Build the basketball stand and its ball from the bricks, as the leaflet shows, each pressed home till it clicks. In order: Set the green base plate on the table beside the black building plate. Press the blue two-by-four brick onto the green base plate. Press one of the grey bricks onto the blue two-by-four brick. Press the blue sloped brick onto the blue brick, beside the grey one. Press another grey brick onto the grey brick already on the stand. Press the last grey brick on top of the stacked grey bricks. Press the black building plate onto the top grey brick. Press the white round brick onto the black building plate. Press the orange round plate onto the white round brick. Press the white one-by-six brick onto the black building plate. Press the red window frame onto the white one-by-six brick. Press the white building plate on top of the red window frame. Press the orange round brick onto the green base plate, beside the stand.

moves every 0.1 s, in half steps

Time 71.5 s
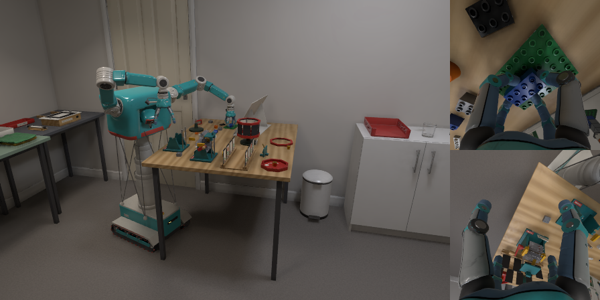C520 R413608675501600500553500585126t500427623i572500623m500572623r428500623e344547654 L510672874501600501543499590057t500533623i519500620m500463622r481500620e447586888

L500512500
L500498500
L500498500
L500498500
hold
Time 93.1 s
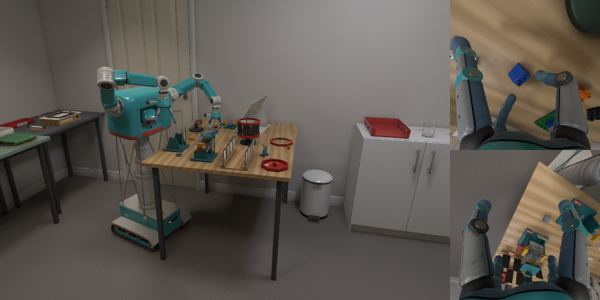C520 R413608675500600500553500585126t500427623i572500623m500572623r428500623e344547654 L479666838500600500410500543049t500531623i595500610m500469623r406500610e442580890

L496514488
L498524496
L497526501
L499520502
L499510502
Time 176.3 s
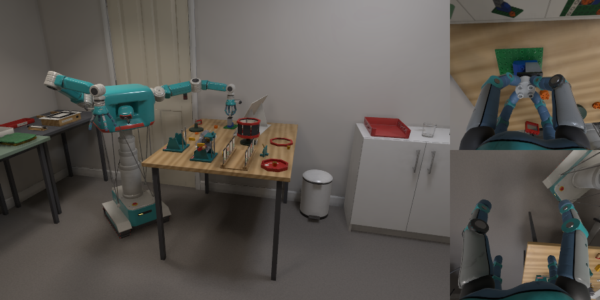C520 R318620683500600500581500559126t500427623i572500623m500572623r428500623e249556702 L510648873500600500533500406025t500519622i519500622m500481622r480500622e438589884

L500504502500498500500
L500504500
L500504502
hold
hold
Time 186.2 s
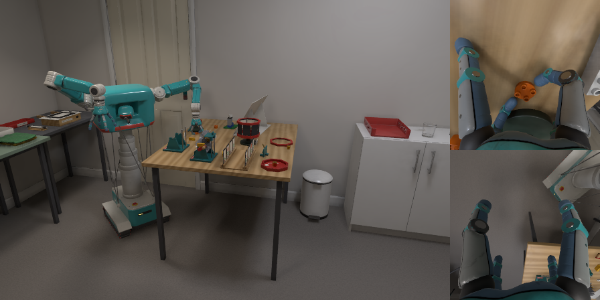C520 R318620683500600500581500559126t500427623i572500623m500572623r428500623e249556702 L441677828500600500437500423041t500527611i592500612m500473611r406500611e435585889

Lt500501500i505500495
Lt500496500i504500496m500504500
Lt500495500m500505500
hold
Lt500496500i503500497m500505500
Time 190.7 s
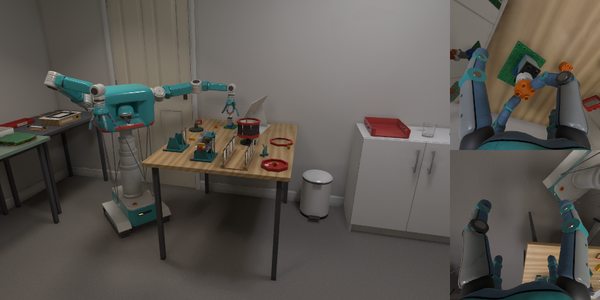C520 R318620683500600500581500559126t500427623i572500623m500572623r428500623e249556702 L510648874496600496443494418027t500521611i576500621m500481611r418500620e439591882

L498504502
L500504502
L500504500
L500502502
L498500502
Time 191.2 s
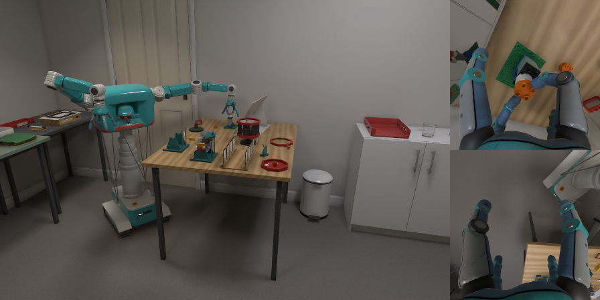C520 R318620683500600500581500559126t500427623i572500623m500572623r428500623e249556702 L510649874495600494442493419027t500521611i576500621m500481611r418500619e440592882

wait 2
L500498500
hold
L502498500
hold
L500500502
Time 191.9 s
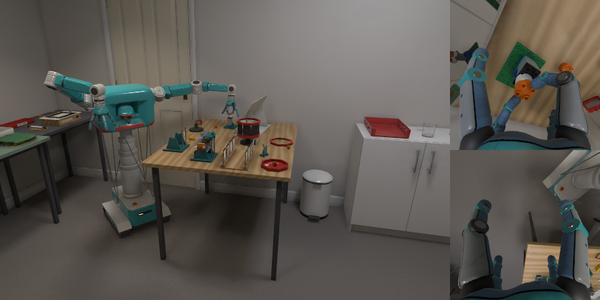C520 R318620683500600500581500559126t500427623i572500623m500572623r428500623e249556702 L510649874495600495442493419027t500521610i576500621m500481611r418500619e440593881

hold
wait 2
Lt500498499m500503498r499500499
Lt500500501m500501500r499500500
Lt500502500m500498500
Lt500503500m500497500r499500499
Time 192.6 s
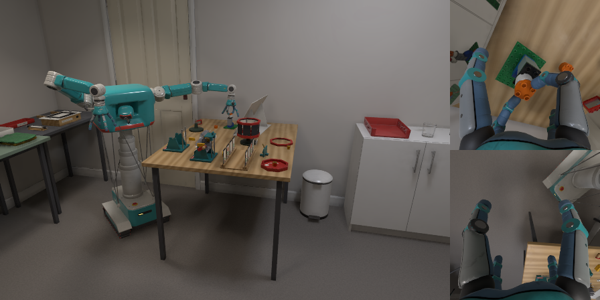C520 R318620683500600500581500559126t500427623i572500623m500572623r428500623e249556702 L510649874495600495442493419028t500522611i576500621m500481611r418500620e440593881

Lt500505500m500495500
Lt500506500i506500497m500493500r496500497
L498496500t500504500i511500494r491500494
Li512500493r489500492
Li511500493r490500493
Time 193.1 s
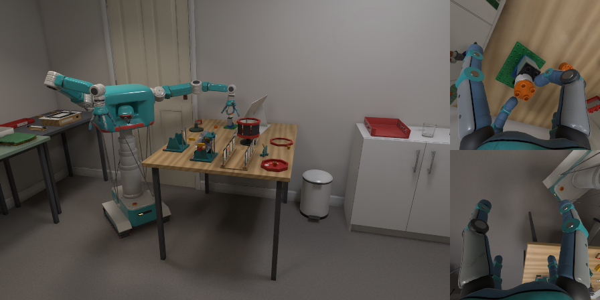C520 R318620683500600500581500559126t500427623i572500623m500572623r428500623e249556702 L510649874495600495442493419041t500528611i584500617m500473611r411500614e440592882

Li510500493
L500484502i508500494
L500462502i506500495r497500497
L500460502
L498478502
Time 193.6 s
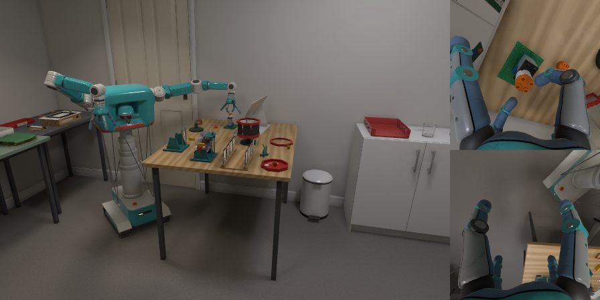C520 R318620683500600500581500559126t500427623i572500623m500572623r428500623e249556702 L510644874495600495442493419042t500528611i595500609m500473611r405500610e440591881

hold
hold
L500498500t500495500m500504500
L500498500502500500500t500487500m500512500
L500500500502500498500
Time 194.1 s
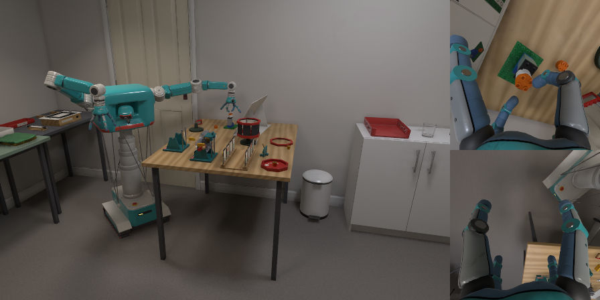C520 R318620683500600500581500559126t500427623i572500623m500572623r428500623e249556702 L510643874495600495442494419029t500521611i596500609m500478611r404500609e440590881

Lt500490500m500512500
L500500502502500498500t500492500
Lt500494500m500505500
L500500500502500498500t500498500m500505500
Lm500503499
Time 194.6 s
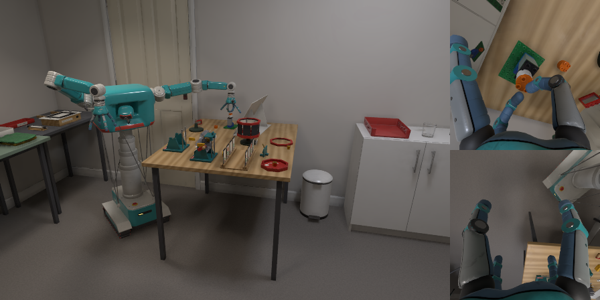C520 R318620683500600500581500559126t500427623i572500623m500572623r428500623e249556702 L510644874497600497442496418009t500511611i596500609m500489611r404500609e439590882

L500498500500500498500t500496496i497500502m500509494r503500502
L500500500500500498500t500498499i500500501m500503498r500500501
L500500500502500498500t500495497i498500502m500507495r503500502
L500500500502500498500t500493496i497500503m500509493r503500503
Lt500501501i501500499m500499502r499500499
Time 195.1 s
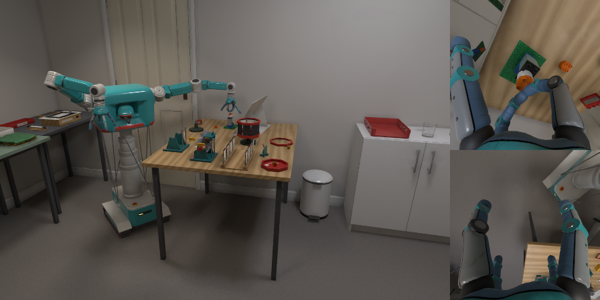C520 R318620683500600500581500559126t500427623i572500623m500572623r428500623e249556702 L510644873498600499442498418000t500506608i593500611m500496606r407500611e439590883

L498500500500500498500t500503503m500495505r497500498
L498500500503500496500
L500500502m500496503
L500504500
L500510500
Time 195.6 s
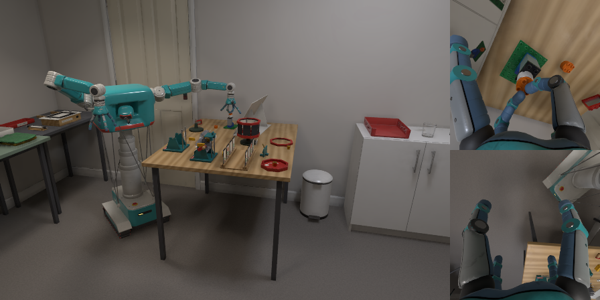C520 R318620683500600500581500559126t500427623i572500623m500572623r428500623e249556702 L510646873500600500442500418005t500509611i596500609m500491611r404500608e438589884

L500516502
L500520502
L498522500
L500528500t500501502
Lt500502503m500498503
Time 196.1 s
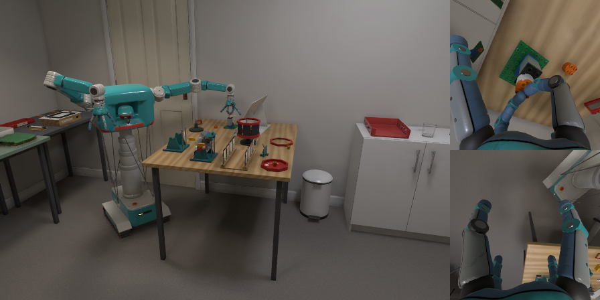C520 R317620683500600500581500559126t500427623i572500623m500572623r428500623e249556702 L510648873501600500443500418002t500508608i596500609m500492608r404500608e438590884

L500520500t500501502m500500501
L500504500t500499501i497500502m500503499r502500502
L500488500t500497499i495500504m500506497r505500504
L500478500i495500504m500507496r507500505
L498474502t500503503i502500499m500496504r499500499
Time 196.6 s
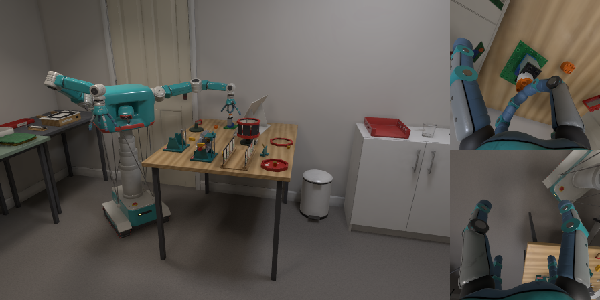C520 R318620683500600500581500559126t500427623i572500623m500572623r428500623e249556702 L510646873500600500442500418000t500506608i592500612m500496607r409500613e438589884

hold
Li504500497m500495504
L500498500t500501501
Lr499500499
Lm500499500r499500499
L500504502
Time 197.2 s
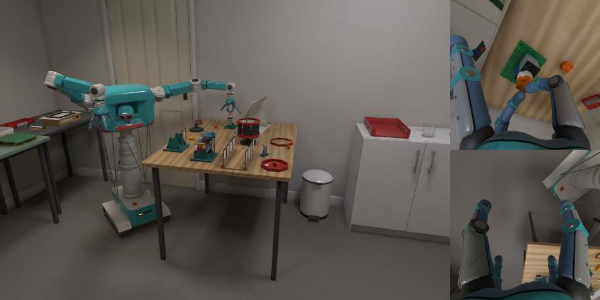C520 R318620683500600500581500559126t500427623i572500623m500572623r428500623e249556702 L510645873500600500442500418005t500510611i596500609m500491611r404500609e438589884

L500510500
L500518500
L500524502
L500524502
L498530502
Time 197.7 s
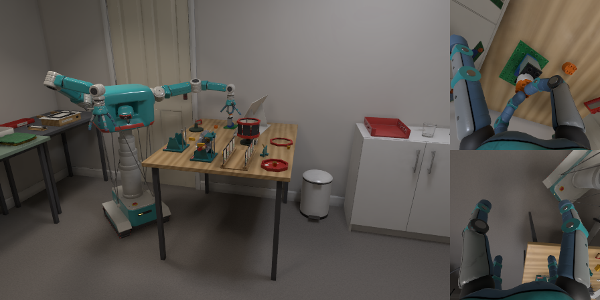C520 R317620683500600500581500558126t500427623i572500623m500572623r428500623e249556702 L510648873501600500442500418003t500508609i596500609m500492609r404500608e438590884

L500530502t500502503
L500524502m500497504
L500506500t500505506m500496506
L500488500t500505507
L500478500t500506507m500495507
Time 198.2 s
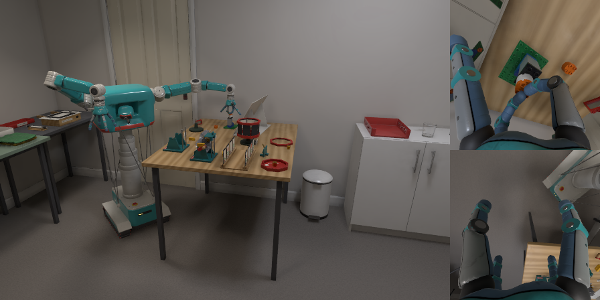C520 R318621683500600500581500559126t500427623i572500623m500572623r428500623e249556702 L510648873500600500442500418004t500509610i596500609m500492611r404500608e438590884

L500478500m500496504
L500484502t500500499m500500499
Lt500498497
Lm500502497
hold
hold
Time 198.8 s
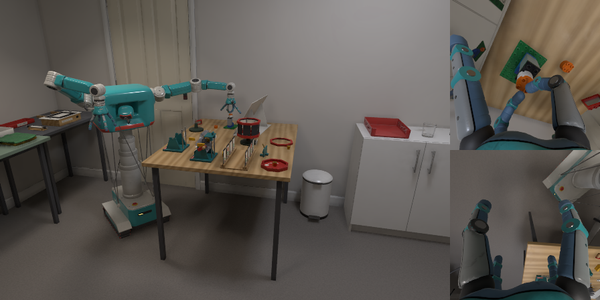C520 R318620683500600500581500559126t500427623i572500623m500572623r428500623e249556702 L510645873500600500442500418007t500510611i596500609m500490611r404500608e438589884

L500504500
L498510500
L498518500
L500522502
L500526500
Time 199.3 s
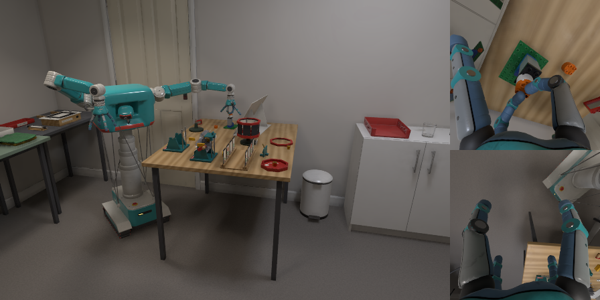C520 R318620683500600500581500559126t500427623i572500623m500572623r428500623e249556702 L510648873500600500442500418004t500509609i596500609m500491609r404500608e438590884

L500530500
L500530500m500499503
L500524500t500503505m500497505
L500506500
L500488500t500505507m500494507
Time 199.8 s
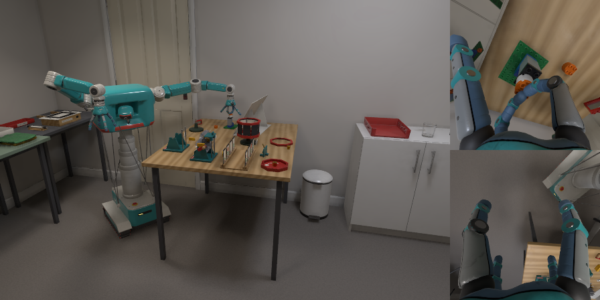C520 R318621683500600500581500559126t500427623i572500623m500572623r428500623e249556702 L510648873500600500442500418000t500507609i596500609m500493609r404500608e438590884

L500480500t500506507m500493507
L500478500
L500484502t500500499m500500499
L500492502t500498497
Lm500502497
hold
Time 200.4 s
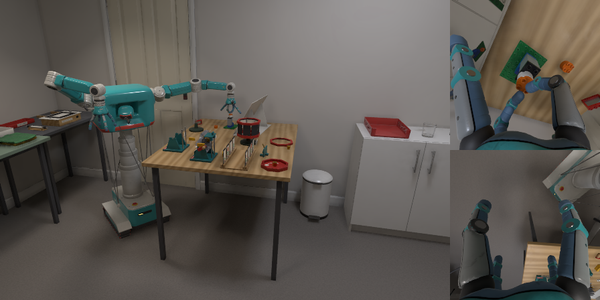C520 R318620683500600500581500559126t500427623i572500623m500572623r428500623e249556702 L510645873500600500442500418007t500510611i596500609m500489612r404500608e438589884

L498498500m500501499
L498504500
L500510502
L500518502
L500524500
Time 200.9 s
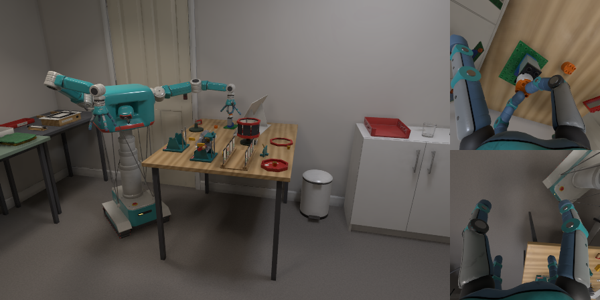C520 R318620683500600500581500559126t500427623i572500623m500572623r428500623e249556702 L510648873500600500442500418006t500509610i596500609m500491610r404500608e438590884

L500524500
L500530500
L500530500t500501503m500499503
L500524500t500503505m500497505
L500506500
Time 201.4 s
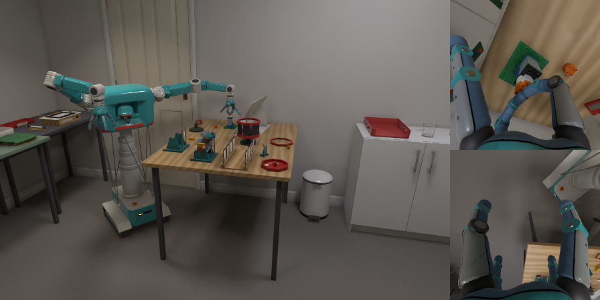C520 R317621683500600500581500558126t500427623i572500623m500572623r428500623e249556702 L510649873501600500443500418000t500506607i596500609m500494607r404500608e438590884

L500488500t500505507m500495507
L500478500t500506507m500494507
L500476500t500505505m500495505
Lt500500499m500500499
L500494502t500498497
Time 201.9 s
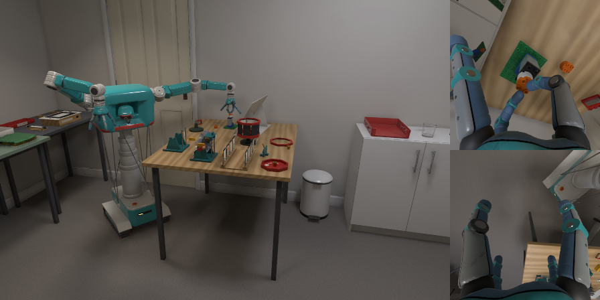C520 R318620683500600500581500559126t500427623i572500623m500572623r428500623e249556702 L510645873500600500442500418010t500512614i596500609m500489614r404500608e438589884

Lm500502497
hold
L498496502
L498488500
L500482500
L500486500
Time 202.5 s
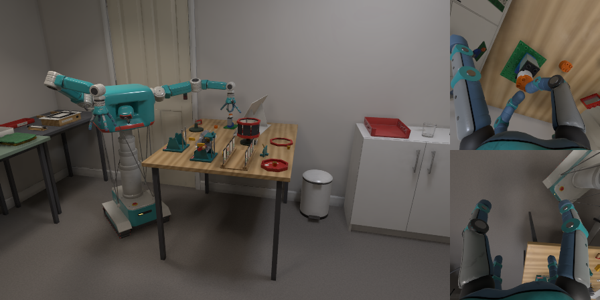C520 R318620683500600500581500559126t500427623i572500623m500572623r428500623e249556702 L510643873500600500442500418007t500510611i596500609m500490611r404500608e438589884

hold
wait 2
Lt500502502m500498502
Lt500515510m500484510
Lt500534515m500461515
Lt500555511m500447511
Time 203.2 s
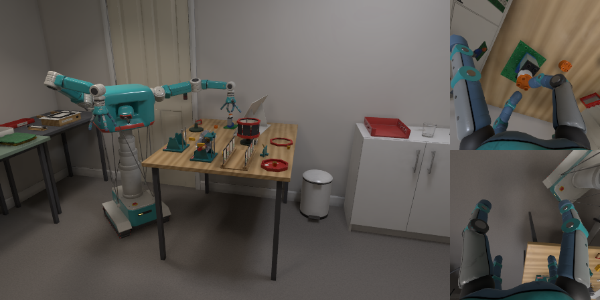C520 R318620683500600500581500559126t500427623i572500623m500572623r428500623e249556702 L510643873500600500442500418032t500523621i596500609m500478620r404500608e438589884

Lt500548503m500451503
Lt500532497m500467497
hold
Lt500505498
hold
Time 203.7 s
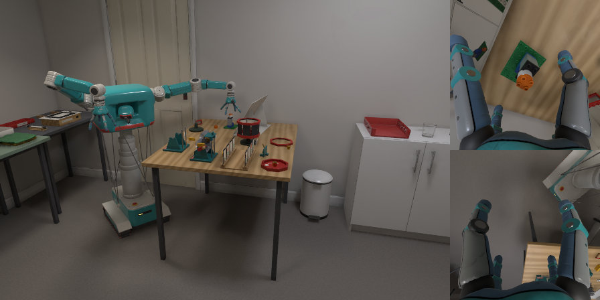C520 R318620683500600500581500559126t500427623i572500623m500572623r428500623e249556702 L510643873500600500442500418126t500572623i596500609m500428624r404500608e438589884

L498482502t500493500m500504500
L496454499500502500500
L480448486t500494500
L452470464500504498500t500497499m500503499
L433488450500506498500m500503499
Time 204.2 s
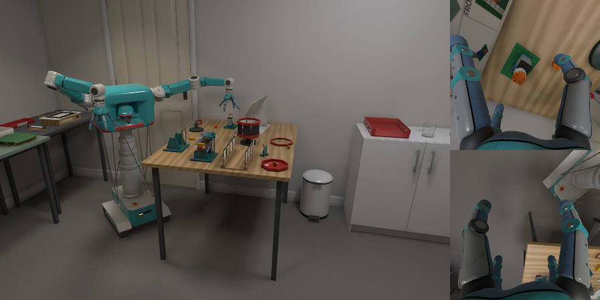C520 R318620683500600500581500559126t500427623i572500623m500572623r428500623e249556702 L505635869501600500441501420119t500565623i596500609m500433624r404500608e435582888

L418492441500508500500t500499500m500504500
L410494431498508502500t500496502m500509502r501500501
L406496428498508502500t500500501m500501500r500500501
L406498428500508502500t500495501i499500501m500510501r501500501
L406506430500508502500t500502499i500500499m500497499r500500499
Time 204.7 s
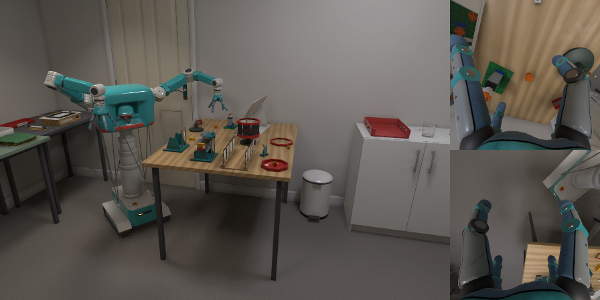C520 R318620683500600500581500559126t500427623i572500623m500572623r428500623e249556702 L481634851500600500435500424110t500562624i596500609m500439624r404500609e425569895

L408512431500508500500m500497499
L408520431500508500500r498500498
L410528431498508502500
L412534431498508502500i502500498
L413538434500508500500i502500498
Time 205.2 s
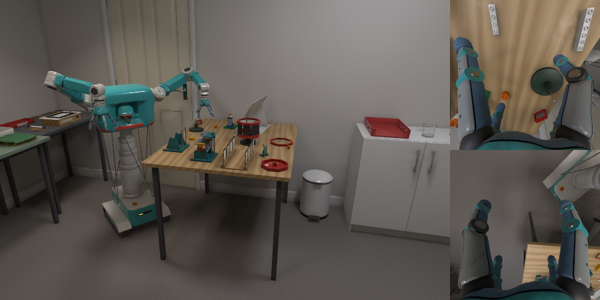C520 R318620683500600500581500559126t500427623i572500623m500572623r428500623e249556702 L456641832500600500430500429114t500564623i593500611m500437623r406500610e425568895

L413540434500508500500i502500498r497500497
L413542436500506502500i502500498
L424554442498506502500i502500498
L440570453498508500500i504500496r498500498e543568460
L464574475500508500500
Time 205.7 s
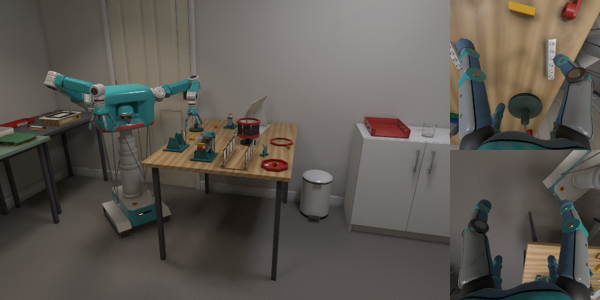C520 R318620683500600500581500558126t500427623i572500623m500572623r428500623e249556702 L435656816500600500425500434114t500564623i591500613m500437623r406500610e436585886

L487566491500506500500
L498542502r498500498
L500514502
hold
hold
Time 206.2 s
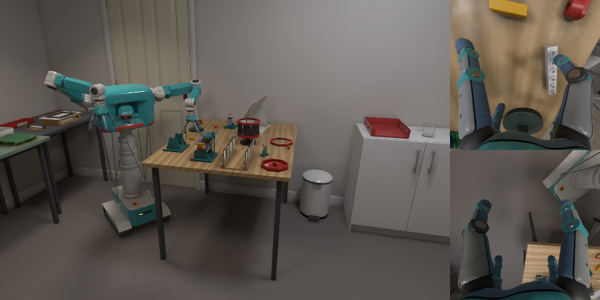C520 R318620683500600500581500559126t500427623i572500623m500572623r428500623e249556702 L433666815500600500423500436114t500564623i592500612m500437623r406500611e439591884

L488488500500480500500
L472480496500458500500
L458472494500440500500r498500498
L453470493498428500500
L456480493498422500500
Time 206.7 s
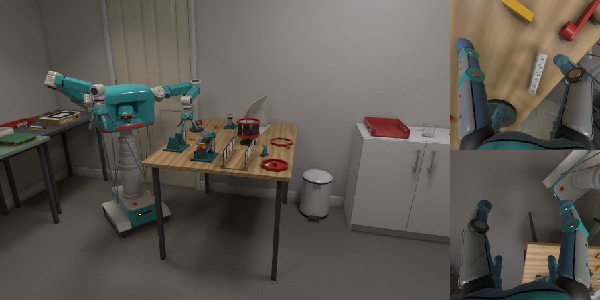C520 R318620683500600500581500559126t500427623i572500623m500572623r428500623e249556702 L426661813500600500456500410114t500564623i592500612m500437623r407500611e439590883

L464494495500424500500
L480512498500434500500r498500498
L492524498500448500500
L498518502500472500500
Lr498500498
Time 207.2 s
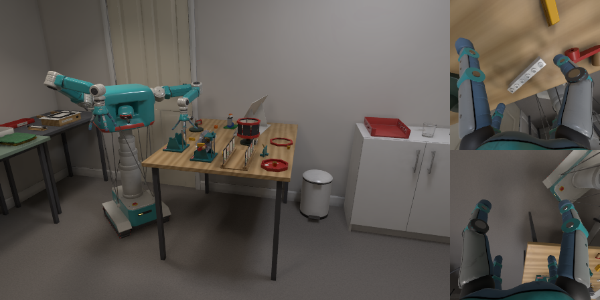C520 R318620683500600500581500559126t500427623i572500623m500572623r428500623e249556702 L421664813500600500507500400114t500564623i592500612m500437623r408500612e440595880

L500498502500498500500r496500496
hold
L500498500
L500500500
L500516500
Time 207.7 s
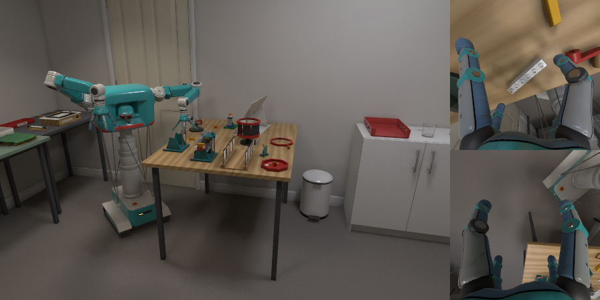C520 R318620683500600500581500559126t500427623i572500623m500572623r428500623e249556702 L421664813500600500508500400114t500564623i592500612m500437623r408500612e440595880

L500532502
L500536502
L500530502
L498516502e503504496
L498504502
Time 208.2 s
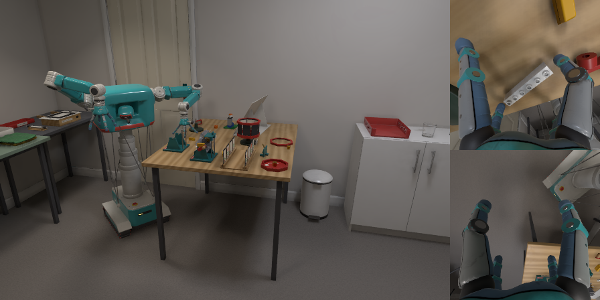C520 R318620683500600500581500559126t500427623i572500623m500572623r428500623e249556702 L421672813500600500508500400114t500564623i592500612m500437623r408500612e441599879

hold
hold
Lt500495500m500504500
Lt500488500m500512500
Lt500488500m500512500
Lt500491500m500510500
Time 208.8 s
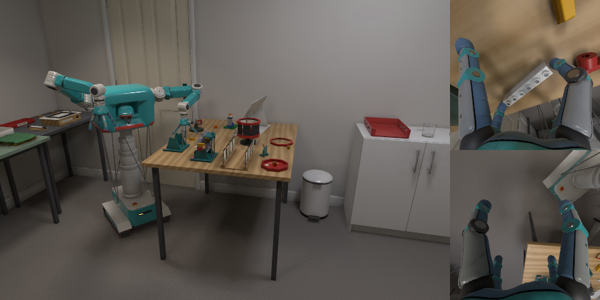C520 R318620683500600500581500558126t500427623i572500623m500572623r428500623e249556702 L421672813500600500507500400096t500555623i592500612m500445623r408500612e441599879

Lt500495500
Lt500502501i504500497m500509500
Lt500491501i502500499m500525498r498500499
Lt500478499i498500501m500539492r501500501
Lt500472497i495500504m500538491r504500503
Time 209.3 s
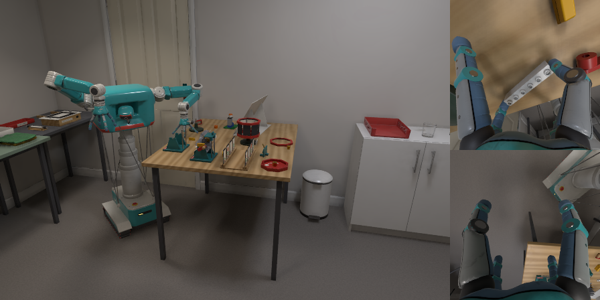C520 R318620683500600500581500559126t500427623i572500623m500572623r428500623e249556702 L421672813500600500508500400090t500555624i593500611m500452623r407500612e441599879

Li494500505r506500504
Lt500476497i496500503m500530493r506500504
Lt500481498i497500502m500525496r506500504
Lt500485499m500520497r506500504
L500494500t500490500i498500501m500514499r506500503
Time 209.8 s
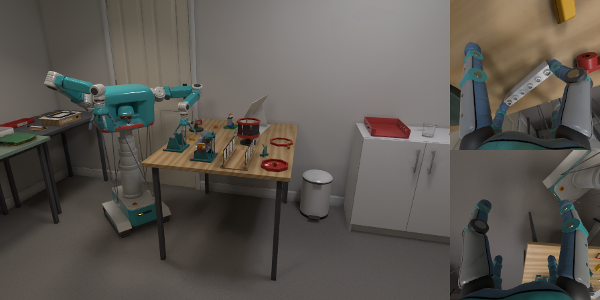C520 R318620683500600500581500559126t500427623i572500623m500572623r428500623e249556702 L421672813500600500508500400090t500554623i585500617m500451623r416500618e441599879

L500468500t500492500i498500501m500511499r505500503
L504436503500496500500t500493500m500510499
L521418516500484500500i498500501m500510500r503500501
L545416531500474500500r501500500
L571430545498468500500t500490500i498500501m500513499r501500500
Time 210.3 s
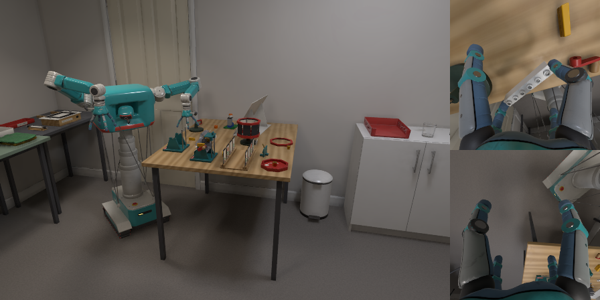C520 R318620683500600500581500559126t500427623i572500623m500572623r428500623e249556702 L428655817500600500521500402091t500555623i582500619m500450623r422500620e437586885

L587446556498468500500t500488500i497500501m500516499r501500501
L596454562500468500500t500486500i497500502m500519498r502500501
L595456564502468500500i497500502r503500501
L597458564500468500500t500483499i496500502m500524497
L597462564500468500500t500479498i499500500m500529495
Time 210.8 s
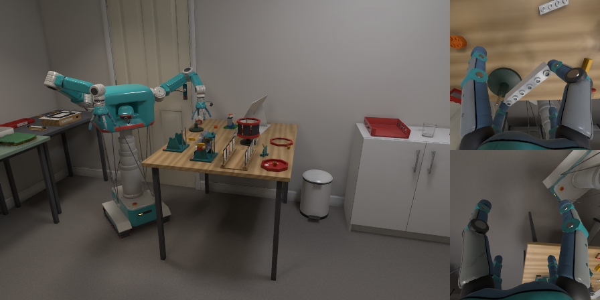C520 R318620683500600500581500559126t500427623i572500623m500572623r428500623e249556702 L454643834500600500550500413090t500554623i578500621m500450623r424500622e424568895

L599470565500468500500t500472496m500538490
L601478565500468498500t500470495i499500500m500542488
L601486565500468498500t500469495i498500501m500543487
L601492567502468500500
L601498567502468500500i498500501
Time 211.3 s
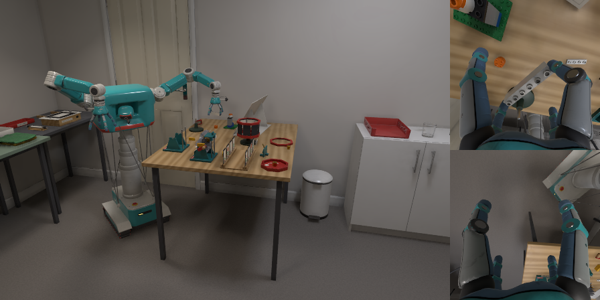C520 R318620683500600500581500559126t500427623i572500623m500572623r428500623e249556702 L482639851499600500574501433089t500553623i576500622m500451623r425500621e425569895

L601502565500470498500
L601502565500470498500
L596502562500470498500
L568522546500472498500
L536540525500476498500
